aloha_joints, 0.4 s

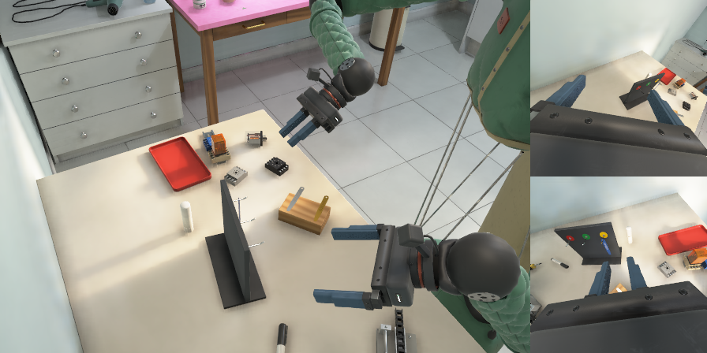R joints 68 21 -88 124 -164 75 72, 636 194 251, 69 47 -55, 57 -82 0, 30. L joints -4 28 50 130 68 -82 160, 546 623 359, 90 -19 -39, -21 -98 0, 110. Torso joints 773. Camera 614 1041 939, 6 -71 -70, -99 -11 2
[-0.069, 0.493, 0.873, 2.263, 1.188, -1.424, 2.796, 1.00, 1.185, 0.366, -1.542, 2.164, -2.867, 1.301, 1.254, 0.27, 0.773]

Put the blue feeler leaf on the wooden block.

[-0.070, 0.491, 0.872, 2.266, 1.187, -1.424, 2.796, 1.00, 1.173, 0.155, -1.564, 1.938, -2.867, 1.431, 1.362, 0.27, 0.774]
